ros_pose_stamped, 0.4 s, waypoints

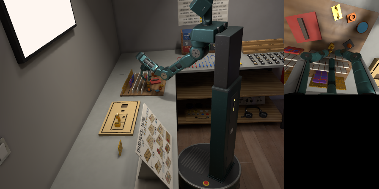R 602 -47 98, 0 0 -100, -18 98 0, 21, tips 0 -19 152, 16 9 152, -16 9 152. Base. Camera -633 1379 992, 60 -64 -48, -77 -63 -11
pose: {position: {x: 0.6019, y: -0.0474, z: 0.0979}, orientation: {x: 0.091, y: -0.996, z: 0.000, w: 0.001}}
gripper: {position: 0.0207}
thumb: {thumb_x: 0.0000, thumb_y: -0.0189, thumb_z: 0.1521}
index: {index_x: 0.0162, index_y: 0.0093, index_z: 0.1522}
middle: {middle_x: -0.0160, middle_y: 0.0092, middle_z: 0.1525}
base: {forward: 0.0000, left: 0.0000, turn_left: 0.000}

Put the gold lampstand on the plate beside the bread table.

pose: {position: {x: 0.6006, y: -0.0468, z: 0.0678}, orientation: {x: 0.092, y: -0.996, z: 0.000, w: 0.001}}
gripper: {position: 0.0211}
thumb: {thumb_x: 0.0000, thumb_y: -0.0191, thumb_z: 0.1521}
index: {index_x: 0.0163, index_y: 0.0097, index_z: 0.1523}
middle: {middle_x: -0.0164, middle_y: 0.0092, middle_z: 0.1526}
